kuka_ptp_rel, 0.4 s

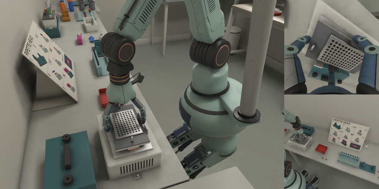R joints -28 8 120 -7 43 -65, 330 182 105, 0 0 -100, -15 99 0, 118, tips 0 -66 147, 59 34 147, -59 34 147. Torso joints 192. Base. Camera 351 721 587, -13 -80 -59, -99 16 0

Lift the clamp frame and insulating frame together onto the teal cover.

GRIP(99.5)
SET_thumb({thumb_x 0.0, thumb_y 12.1, thumb_z 2.2})
SET_index({index_x -25.2, index_y -14.5, index_z 0.0})
SET_middle({middle_x 24.8, middle_y -14.0, middle_z -0.1})
